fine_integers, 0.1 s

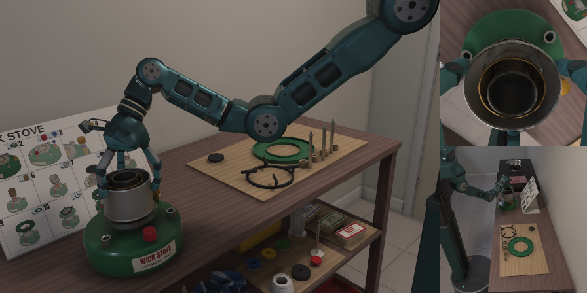R 433 458 177, 11 11 -99, 26 -96 -7, 109, tips 0 -65 153, 54 31 153, -53 30 153. Base. Camera -282 750 557, 72 -57 -39, -64 -77 -6
43322,45805,17677,-30185,-3978,-1913,10874,0,-6477,15283,5399,3117,15313,-5274,3045,15300,0,0,0

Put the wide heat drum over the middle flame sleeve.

43329,45825,16663,-30163,-3984,-1944,9386,100,-5281,15297,4291,1812,15314,-5080,2048,15302,3,0,-3
